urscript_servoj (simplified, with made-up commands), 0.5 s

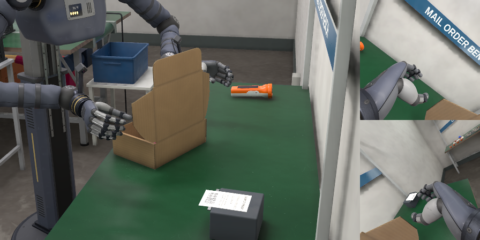R joints 9 50 -52 117 130 64 -5, 526 -233 950, 87 44 -21, 47 -88 9, 48, tips 15 15 125, 21 78 125, 4 78 126, -13 79 122, -28 81 109. L joints 7 52 -50 117 130 62 -3, 523 248 950, 87 -44 -21, -46 -88 -9, 48, tips 15 -15 124, 21 -78 126, 4 -79 125, -12 -79 122, -28 -81 109. Torso joints 750. Base. Camera 1456 -1183 1478, -57 73 -37, 79 61 -1
right: servoj([0.1657, 0.8810, -0.9163, 2.0456, 2.2691, 1.1143, -0.0788])
right: rq_move(128)
right: set_thumb([0.015, 0.015, 0.125])
right: set_index([0.021, 0.078, 0.125])
right: set_middle([0.004, 0.078, 0.126])
right: set_ring([-0.013, 0.079, 0.122])
right: set_little([-0.028, 0.081, 0.109])
left: servoj([0.1244, 0.9109, -0.8707, 2.0504, 2.2663, 1.0870, -0.0584])
left: rq_move(126)
left: set_thumb([0.015, -0.015, 0.124])
left: set_index([0.021, -0.078, 0.126])
left: set_middle([0.004, -0.079, 0.125])
left: set_ring([-0.012, -0.079, 0.122])
left: set_little([-0.028, -0.081, 0.109])
set_torso([0.750])
set_base([0.000, 0.000, 0.0000])

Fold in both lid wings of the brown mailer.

right: servoj([0.1759, 0.8207, -0.9208, 2.0588, 2.3002, 1.1546, -0.1223])
right: set_middle([0.004, 0.079, 0.125])
right: set_ring([-0.012, 0.078, 0.121])
left: servoj([0.1644, 0.8611, -0.8736, 2.0352, 2.3208, 1.0651, -0.0941])
left: set_ring([-0.013, -0.078, 0.122])
